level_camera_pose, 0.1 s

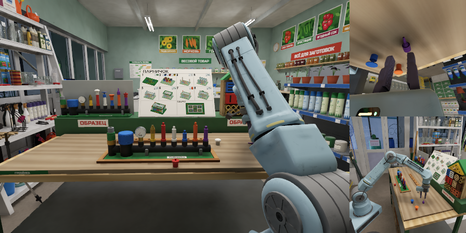R 337 217 782, 19 98 -11, 44 1 90, 25. Base. Camera 288, 0 18 98, 100 0 0
R584554446519598489544501590025 B500500500

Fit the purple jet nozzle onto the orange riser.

R587558447519598490546500589025
